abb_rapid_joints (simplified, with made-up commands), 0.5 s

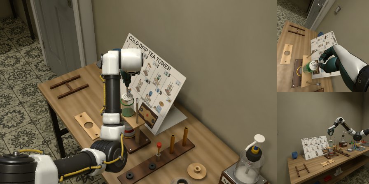R joints 45 34 96 39 -99 -3, 565 -401 310, 5 -1 -100, 99 14 5, 4, tips 15 38 124, 24 57 125, 6 56 125, -10 43 56, -22 42 51. Torso joints 379. Base. Camera -412 -498 1148, 74 4 -67, 6 -100 0
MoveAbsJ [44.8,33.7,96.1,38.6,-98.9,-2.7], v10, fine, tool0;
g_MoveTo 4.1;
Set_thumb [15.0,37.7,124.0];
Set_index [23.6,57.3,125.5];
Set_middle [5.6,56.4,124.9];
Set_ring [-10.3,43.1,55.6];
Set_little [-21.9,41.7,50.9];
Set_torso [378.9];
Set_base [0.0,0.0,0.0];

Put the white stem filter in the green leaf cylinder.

MoveAbsJ [42.7,34.8,96.5,40.4,-97.5,-1.7], v30, fine, tool0;
g_MoveTo 0.0;
Set_thumb [17.1,55.1,117.6];
Set_index [21.2,45.5,121.0];
Set_middle [5.5,48.2,121.0];
Set_ring [-10.6,43.4,55.4];
Set_little [-21.5,41.7,50.8];
